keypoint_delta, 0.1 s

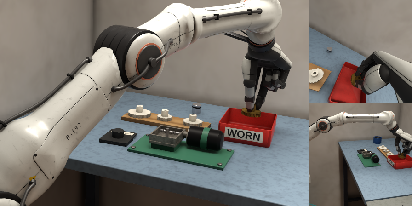R 288 345 1241, -3 100 5, 51 -3 86, 9, tips 21 47 176, 34 77 178, 9 78 177, -14 60 80, -31 60 73. Camera 440, 2 28 96, 100 -5 0

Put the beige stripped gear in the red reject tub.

R500511500505500508496501493t501516496i498491496m499493496r500500500l501500500
